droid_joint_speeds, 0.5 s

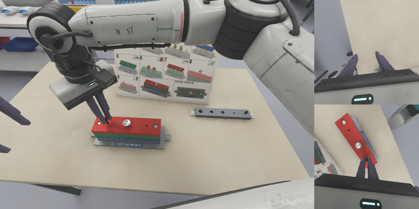R joints 100 -5 -93 79 -79 88 -133, 405 105 115, 0 0 -100, -59 80 0, 9. L joints 114 73 -105 118 100 -94 -60, 380 339 131, 0 0 -100, 97 -24 0, 70. Torso joints 353. Base. Camera 145 -13 467, 62 -11 -77, -18 -98 0

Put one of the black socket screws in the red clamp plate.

[-0.04, 0.00, -0.03, 0.02, -0.03, -0.04, 0.01, 1.00, 0.00, 0.00, 0.00, 0.00, 0.00, 0.00, 0.00, 0.46, 0.000, 0.000, 0.000, 0.000]
